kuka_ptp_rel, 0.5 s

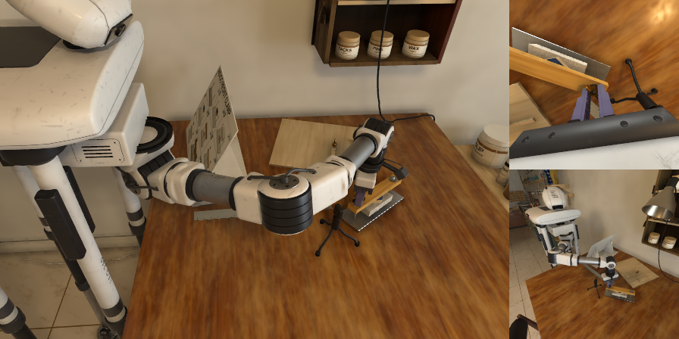R joints 41 104 -96 94 -76 83 72, 778 56 892, 0 1 -100, -35 -94 -1, 15. Torso joints 584. Base. Camera 444 -659 1616, 4 76 -65, 100 -5 0

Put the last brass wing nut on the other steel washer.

GRIP(49.3)
